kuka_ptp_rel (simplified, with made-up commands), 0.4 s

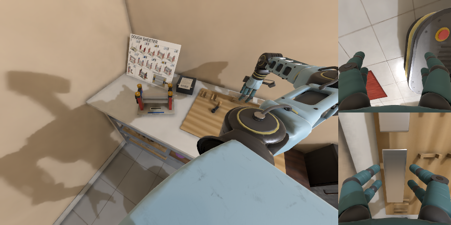R joints 80 116 -97 68 -79 76 22, 147 -741 875, 0 0 -100, -31 95 0, 56, tips 18 -36 131, 19 36 131, -19 36 131, -19 -36 131. L joints -13 22 -45 43 -163 19 -57, 92 290 374, 0 0 -100, 0 -100 0, 112, tips 19 66 131, 19 -66 131, -19 -66 131, -19 66 131. Torso joints 661. Base. Head -44 52. Camera 104 -55 1355, 45 -43 -78, -70 -72 0

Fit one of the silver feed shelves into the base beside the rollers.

R: PTP_REL {A1 -0.15, A2 -0.20, A3 -0.25, A4 -0.37, A5 0.31, A6 -0.15, A7 0.21}
R: GRIP(38.4)
R: SET_thumb({thumb_x 0.0, thumb_y 4.0, thumb_z -0.2})
R: SET_index({index_x 0.0, index_y -5.2, index_z 0.6})
R: SET_middle({middle_x 0.0, middle_y -6.2, middle_z 0.7})
R: SET_ring({ring_x 0.0, ring_y 7.0, ring_z 0.7})
